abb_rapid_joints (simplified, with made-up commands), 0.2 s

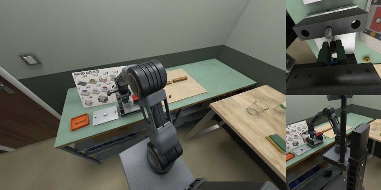R joints -4 22 110 0 48 -78, 481 30 119, -1 0 -100, 99 -15 -1, 17. Torso joints 529. Base. Head -28 48. Camera 10 129 696, 59 -31 -74, -47 -88 0
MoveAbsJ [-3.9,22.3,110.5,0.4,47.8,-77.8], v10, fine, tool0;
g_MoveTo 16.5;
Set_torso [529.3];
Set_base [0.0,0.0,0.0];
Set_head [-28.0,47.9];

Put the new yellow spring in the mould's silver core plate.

MoveAbsJ [-3.9,22.4,110.5,0.4,47.6,-77.3], v10, fine, tool0;
g_MoveTo 10.6;
